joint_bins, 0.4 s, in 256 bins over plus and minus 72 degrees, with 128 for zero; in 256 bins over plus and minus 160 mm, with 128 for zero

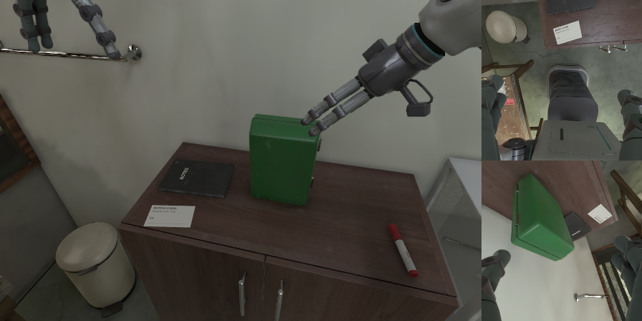R joints -29 123 53 75 -37 81 39, 649 -300 1133, 16 56 -81, -90 42 11, 120, tips 0 -70 146, 12 68 147, -12 68 147. L joints 162 25 -111 75 -43 110 -42, 482 90 1265, 0 0 -100, 0 -100 0, 126, tips 0 75 145, 12 -74 147, -12 -74 147. Torso joints 143. Camera 176 -311 1371, 73 31 -61, 37 -93 -2

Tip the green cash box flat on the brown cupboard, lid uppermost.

94 145 140 85 150 144 67 243 128 128 128 128 128 128 128 128 128 128 128 128 128 128 128 128 255 128 128 128 128 128 128 128 128 128 127
